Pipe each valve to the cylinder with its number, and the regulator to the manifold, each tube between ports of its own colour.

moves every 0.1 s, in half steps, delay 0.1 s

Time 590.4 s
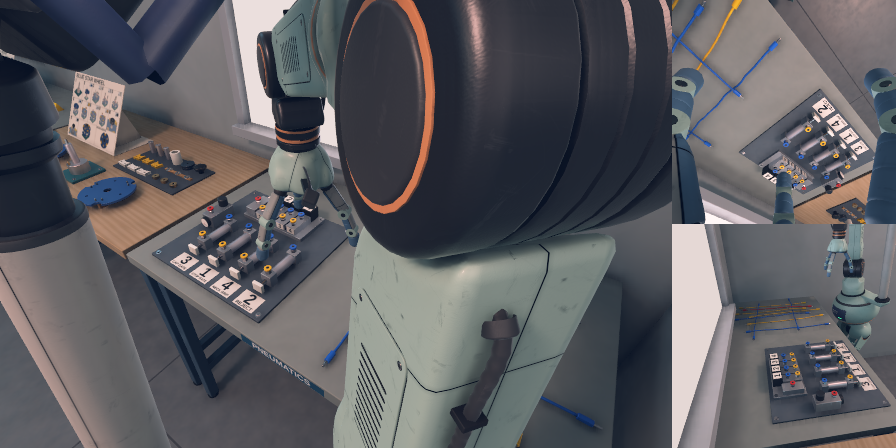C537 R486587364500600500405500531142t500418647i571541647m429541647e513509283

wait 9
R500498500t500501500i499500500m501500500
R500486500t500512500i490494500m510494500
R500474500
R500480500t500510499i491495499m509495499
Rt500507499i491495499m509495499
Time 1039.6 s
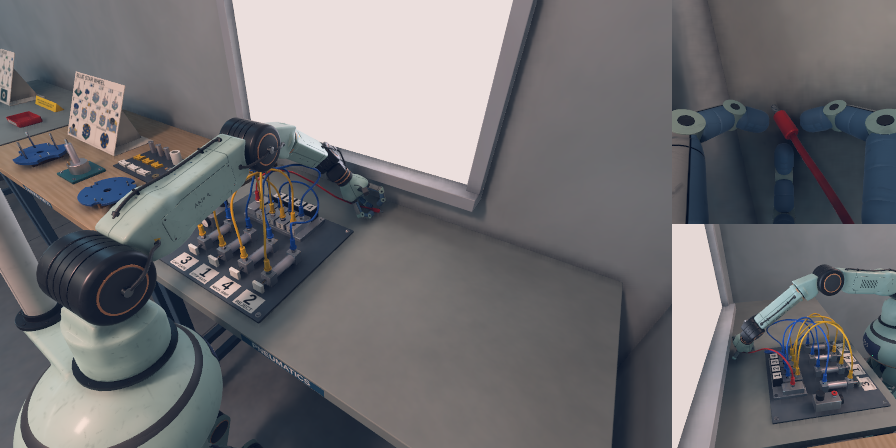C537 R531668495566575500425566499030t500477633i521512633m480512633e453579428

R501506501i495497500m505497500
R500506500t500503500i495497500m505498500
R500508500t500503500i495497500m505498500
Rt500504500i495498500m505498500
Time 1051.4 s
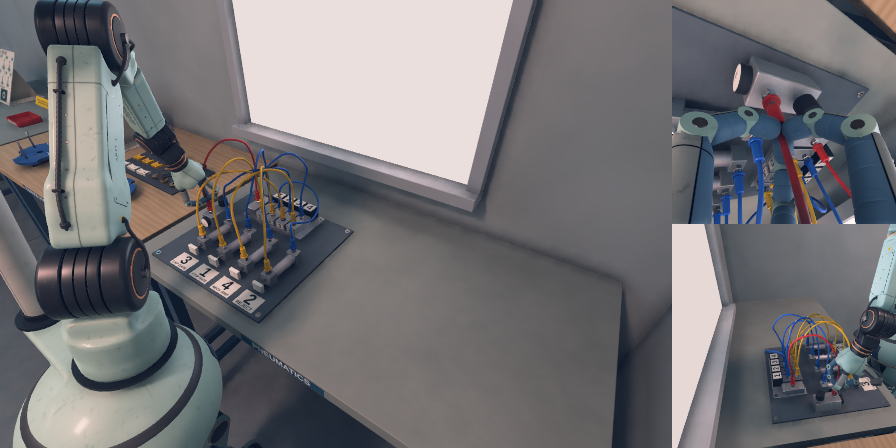C537 R400646479525593528559463571003t500489631i506504632m492505632e401523407

R503526503i501499500m499500501
R503528503t500502502
R504522501t500498502i499497499m500497499
Rt500500501i494493496m506494496
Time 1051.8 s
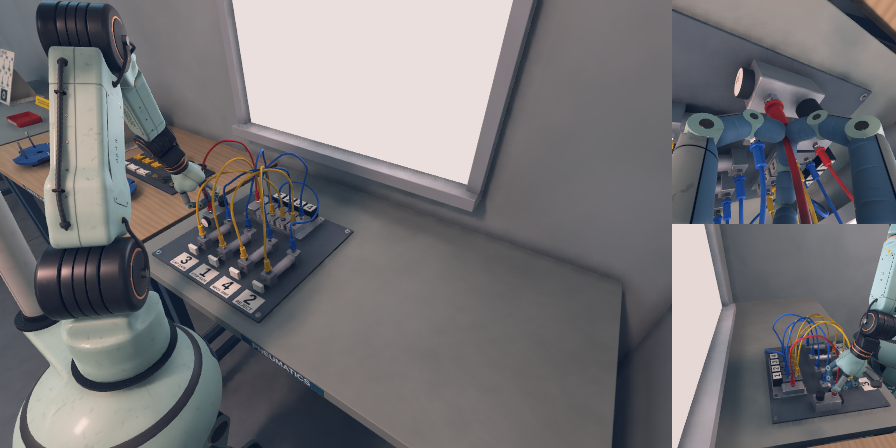C537 R400648479525593528559463571004t500493629i507508632m491508632e401524408

R506520503t500503499i490490493m510491493
Rt500505499i489490492m511491492
R504516501
R504506501t500500501i495494496m506494496
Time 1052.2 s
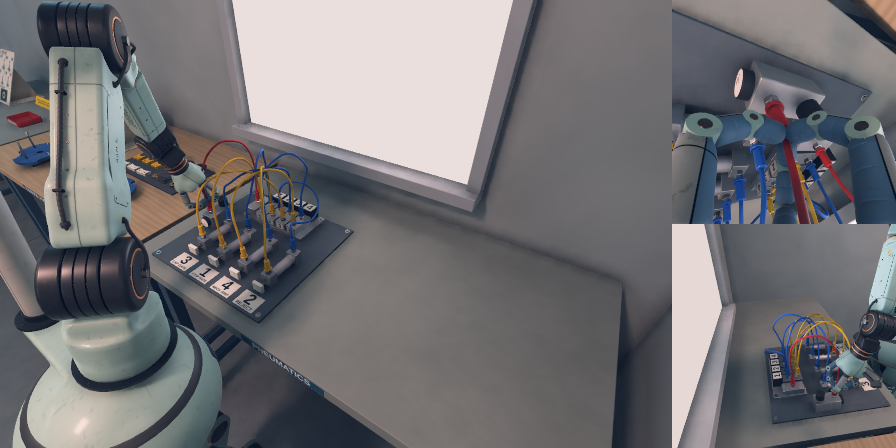C537 R400649479525593528559462571003t500493628i506507630m491508631e401524408

R500494500t500491504i506500501m496500500
R494486492503498500500t500485505i513505502m490504501
R485478481504494501500t500485504i514506502m489506501
R479468475506494503500t500492501m491505501
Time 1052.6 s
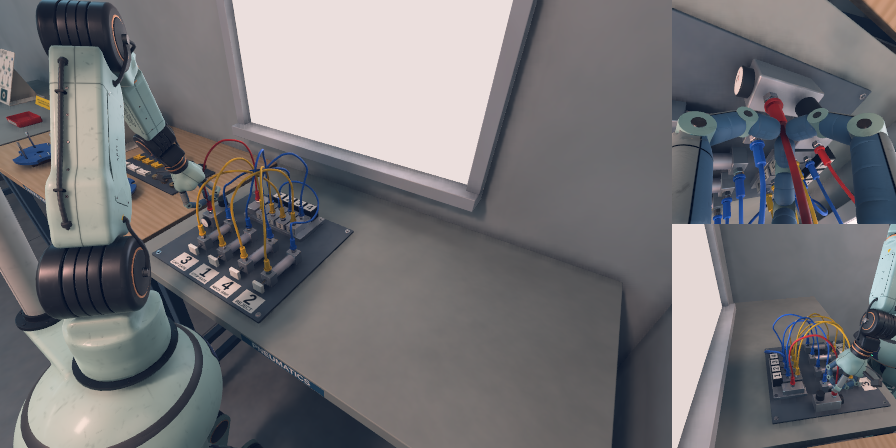C537 R400647478525593528559462572012t500484631i511507631m488508631e401523406

R475458474504494501500t500498500i504502501m496502501
R472438474501496496500i501501500
R468416473497498492500
R471408473494502492500
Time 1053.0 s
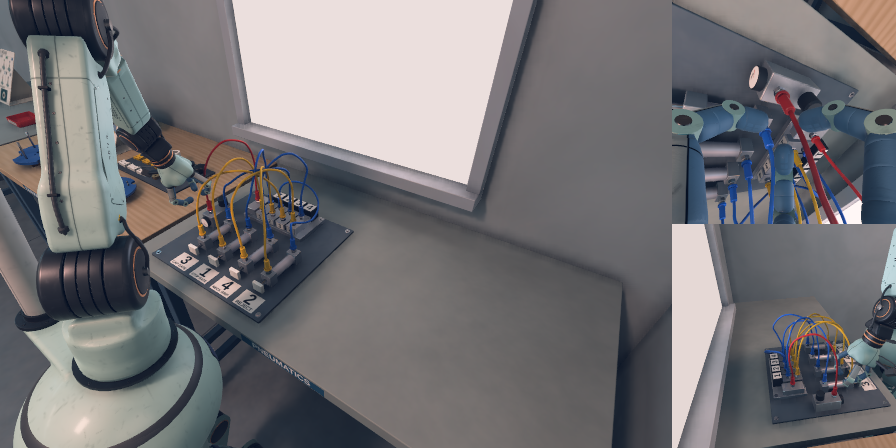C537 R394637473524592533555460573030t500477633i520511633m480512633e400516396

R475404477494504495500
R480402481494504497500
R484404485494506500500
R488414489494506503500
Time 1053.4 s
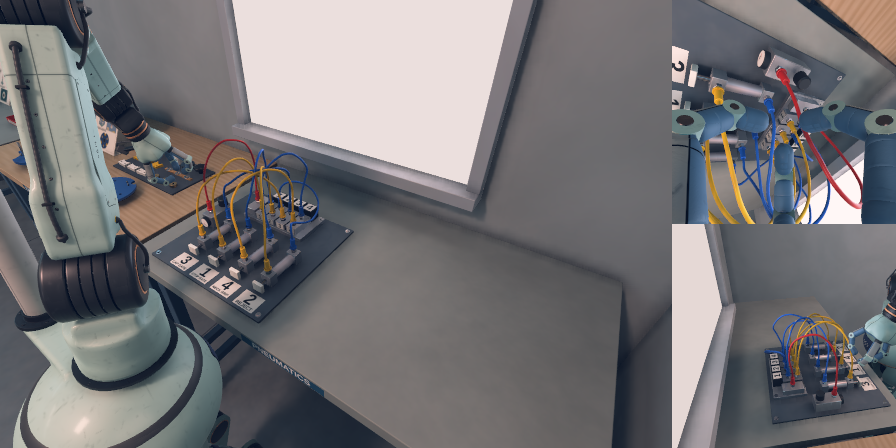C537 R389616467528592529555460573030t500477633i520512633m480512633e401510384

R491426492496506504500
R493440493500504506500
R496460496
hold
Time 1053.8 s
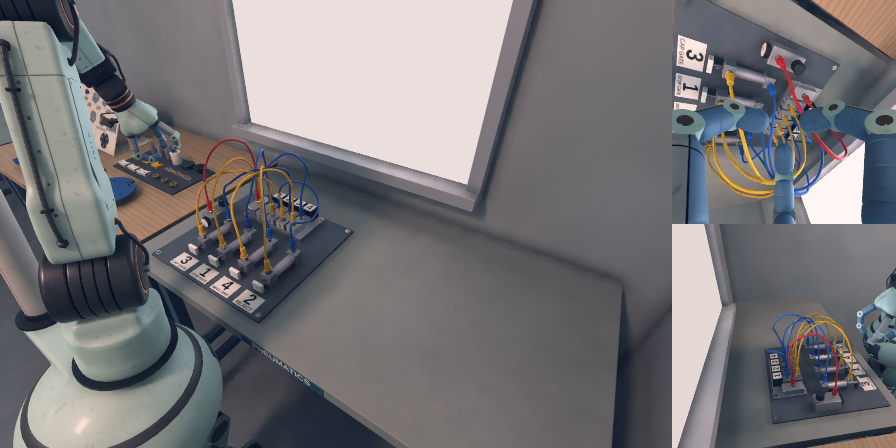C537 R386599465526593526559463572030t500477633i520512633m480512633e404507376

hold
hold
hold
R500500500
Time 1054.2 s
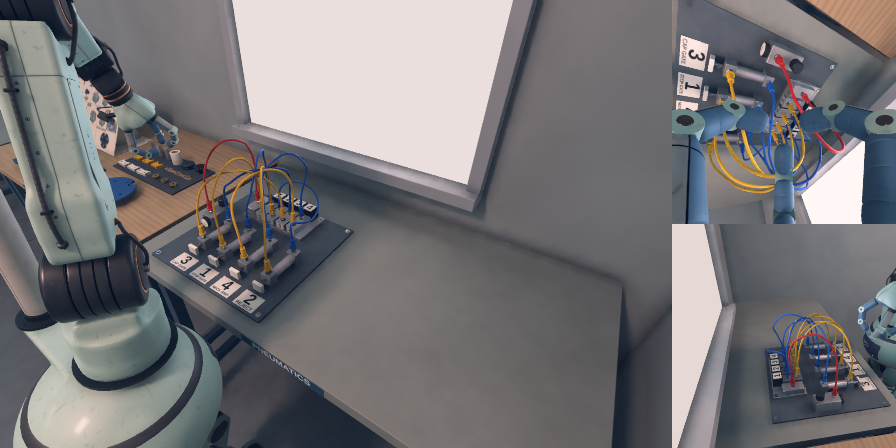C537 R386597465526593526559463572030t500477633i520512633m480512633e404506375

hold
hold
hold
hold
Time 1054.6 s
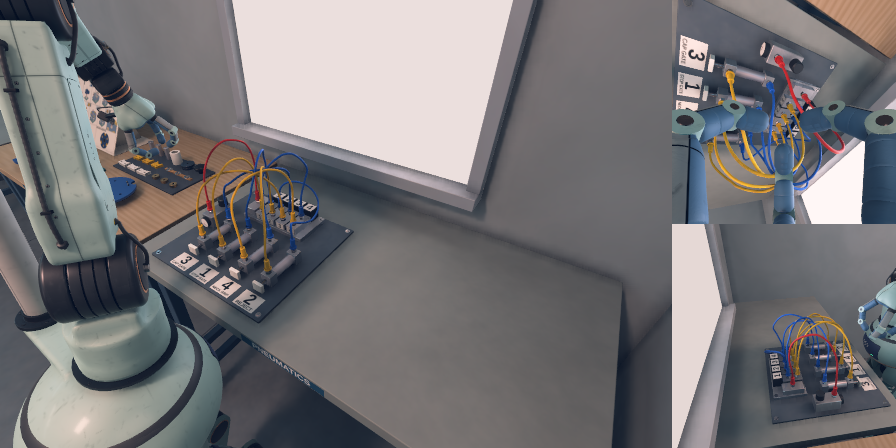C537 R386597465526593526559463572030t500477633i520512633m480512633e404506375

hold
hold
hold
hold
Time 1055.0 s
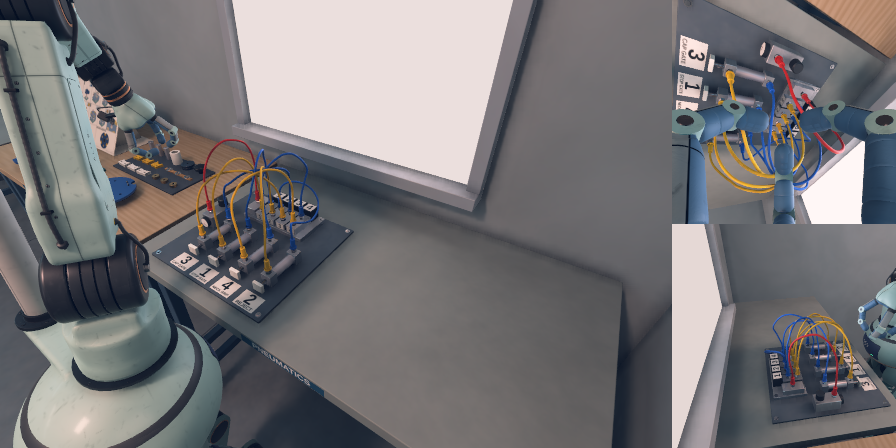C537 R386597465526593526559463572030t500477633i520512633m480512633e404506375

done
